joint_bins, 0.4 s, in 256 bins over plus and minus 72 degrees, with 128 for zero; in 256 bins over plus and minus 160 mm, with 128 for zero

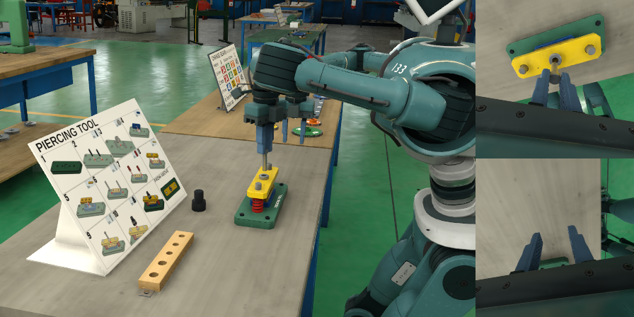R joints 83 65 -87 122 -94 89 -33, 378 -261 116, -1 0 -100, -100 -1 1, 40. L joints 104 15 -102 96 104 -81 49, 419 2 167, -2 0 -100, -50 -87 1, 17. Torso joints 435. Base. Camera 205 1199 574, 22 -92 -34, -97 -24 3

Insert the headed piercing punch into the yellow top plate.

128 128 128 128 128 128 128 94 128 129 125 134 121 134 133 0 128 128 128 128
